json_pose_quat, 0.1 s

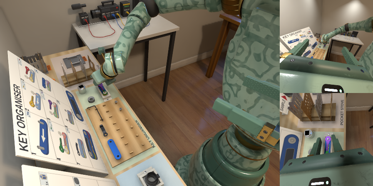R 453 -497 56, 16 -62 -77, -97 -25 0, 34. L 341 17 354, 21 -97 -7, -97 -21 -13, 110. Base. Camera 613 134 577, -37 -63 -69, -87 50 1
{"right": {"position": [0.453, -0.497, 0.056], "rotation": [0.210, 0.742, -0.577, 0.268], "gripper": 0.034}, "left": {"position": [0.341, 0.017, 0.354], "rotation": [0.393, 0.540, -0.493, 0.558], "gripper": 0.110}, "base": [0.000, 0.000, 0.000]}

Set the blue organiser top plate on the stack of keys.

{"right": {"position": [0.459, -0.471, 0.064], "rotation": [0.218, 0.718, -0.611, 0.254]}}
